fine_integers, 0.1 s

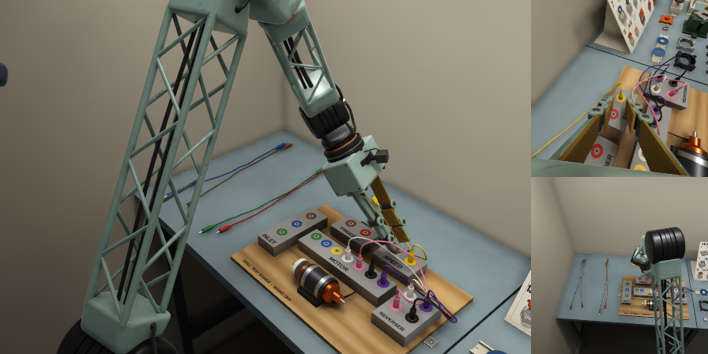R 23 -673 96, -51 -21 -83, -28 96 -7, 31. Camera -551 133 897, 67 -51 -55, -62 -78 -4
2350,-67298,9561,3392,-25463,2007,3070

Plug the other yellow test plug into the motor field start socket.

5604,-66912,13768,2862,-26509,2323,3069
